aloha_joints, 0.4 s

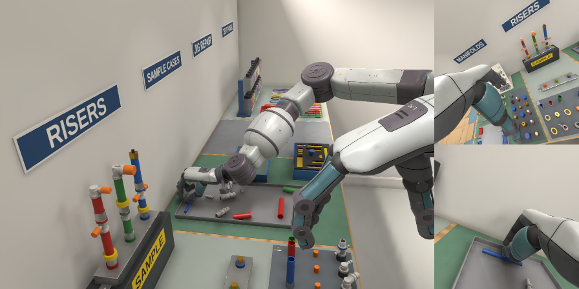R joints 115 39 -119 86 12 -57 115, 956 -278 30, 48 -11 -87, 81 -32 49, 0, tips 21 46 153, 24 70 155, 8 54 93. L joints 89 70 -20 119 78 -106 35, 584 418 445, 0 0 -100, -100 0 0, 119, tips 22 14 152, 30 -130 154, 6 -130 154. Torso joints 457. Base. Camera 722 761 714, 9 -91 -41, -100 -7 -6
[1.561, 1.215, -0.342, 2.069, 1.359, -1.849, 0.613, 1.00, 0.022, 0.014, 0.152, 0.030, -0.130, 0.154, 0.006, -0.130, 0.154, 2.012, 0.687, -2.085, 1.506, 0.212, -0.995, 2.009, 0.00, 0.021, 0.046, 0.153, 0.024, 0.070, 0.155, 0.008, 0.054, 0.093, 0.457, 0.000, 0.000, 0.000]

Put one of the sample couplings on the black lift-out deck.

[1.561, 1.214, -0.342, 2.069, 1.358, -1.849, 0.613, 1.00, 0.022, 0.014, 0.152, 0.030, -0.130, 0.154, 0.006, -0.130, 0.154, 2.010, 0.696, -2.082, 1.528, 0.205, -1.010, 2.011, 0.00, 0.021, 0.046, 0.154, 0.024, 0.071, 0.155, 0.008, 0.054, 0.093, 0.457, 0.000, 0.000, 0.000]
